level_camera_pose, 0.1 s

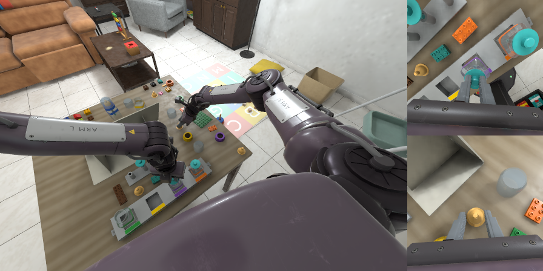R -136 678 553, -56 83 8, 13 0 99, 35. L -121 593 202, 0 100 0, 99 0 -12, 15. Base. Head -28 55. Camera 718, 0 83 56, 100 0 0
R466669388444583508513500599035 L470648300500600500599500488015 B500500500 E500500

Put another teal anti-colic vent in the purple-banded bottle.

R466669388444583508513500599009 L470649300500600500599500488032
